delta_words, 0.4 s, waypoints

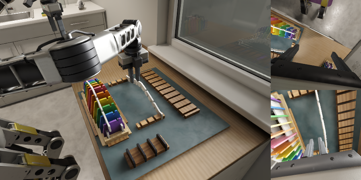R -24 391 579, 0 100 0, 89 0 46, 16. L -372 234 774, 0 100 0, -64 0 77, 110. Base. Camera 528, -3 61 79, 100 5 0

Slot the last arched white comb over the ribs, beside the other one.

R right 34 down 16 away 16 tipaway 0 L right 1 near 1 B500500500
